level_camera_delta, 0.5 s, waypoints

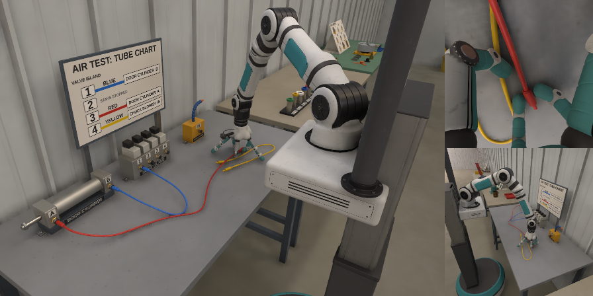R 98 768 1329, 0 100 0, 26 0 97, 39, tips 0 -27 132, 113 -37 129, 16 23 133, -16 23 133, -113 -37 129. Base. Camera 771, 1 49 87, 100 -3 0

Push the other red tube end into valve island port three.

R496504496500500500486t500506501i500500500m495494500r505493500l499499499 B500500500
